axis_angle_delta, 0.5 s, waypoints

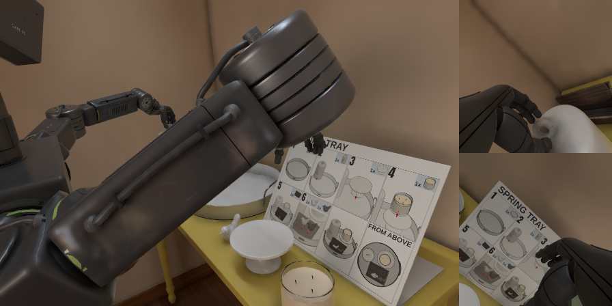R 568 -29 286, 0 0 -100, 100 0 0, 81, tips 13 -10 103, 18 89 104, 3 90 105, -11 90 102, -24 88 86. L 543 718 237, 24 19 -95, -75 -58 -31, 30, tips 13 -18 104, 18 -61 106, 3 -61 105, -10 -61 102, -23 -63 92. Base. Camera 139 -510 517, 46 83 -32, 86 -51 -10

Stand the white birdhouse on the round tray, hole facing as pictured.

right position: 0.0 -0.1 0.0
left position: 0.1 0.0 -0.8; rotation: 0.24 -0.53 -0.81 0.3; gripper: 2.2; thumb: 0.0 -0.5 0.0; index: 0.0 0.6 0.0; middle: 0.0 0.4 0.0; ring: 0.0 0.5 0.0; little: 0.0 0.4 0.0
base: 0.0 0.0 0.0
